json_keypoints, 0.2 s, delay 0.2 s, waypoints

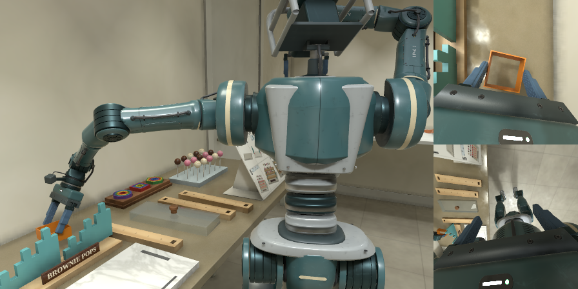R 288 2 502, 0 0 -100, 0 -100 0, 110. L -14 770 72, -45 26 -85, 50 87 0, 75. Base. Camera -854 99 527, 96 17 -21, 17 -98 -2
{"right": {"points": [288.0, 2.5, 622.0, 288.0, 67.5, 502.0, 288.1, -62.5, 502.1]}, "left": {"points": [41.0, 738.6, 173.7, 10.2, 811.4, 71.7, -37.4, 729.1, 71.6]}, "base": [0.0, 0.0, 0.000]}

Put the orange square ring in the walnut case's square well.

{"right": {"points": [288.4, 2.2, 620.8, 288.4, 67.3, 500.8, 288.4, -62.7, 500.7]}, "left": {"points": [125.6, 724.9, 197.6, 92.8, 796.5, 96.0, 47.6, 716.5, 95.8]}, "base": [0.2, 0.0, 0.000]}
